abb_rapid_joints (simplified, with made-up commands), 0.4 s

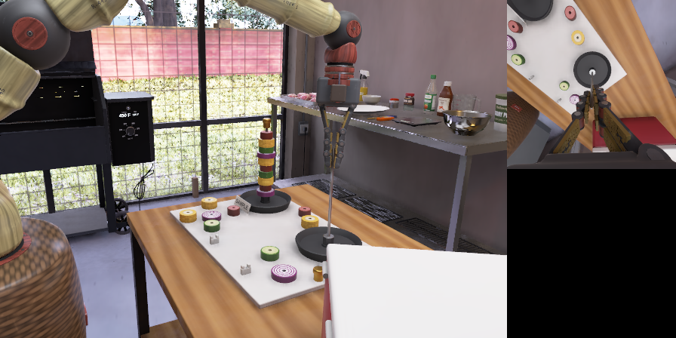R joints 8 38 11 61 -6 75 124, 741 -128 236, -9 -9 -99, 77 -64 -1, 6. Torso joints 304. Camera 117 -834 487, 49 82 -29, 86 -51 1
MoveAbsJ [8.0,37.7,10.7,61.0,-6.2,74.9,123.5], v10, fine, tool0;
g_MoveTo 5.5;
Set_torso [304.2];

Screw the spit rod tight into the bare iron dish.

MoveAbsJ [9.2,40.1,9.8,57.9,-1.8,79.5,163.7], v40, fine, tool0;
g_MoveTo 6.9;
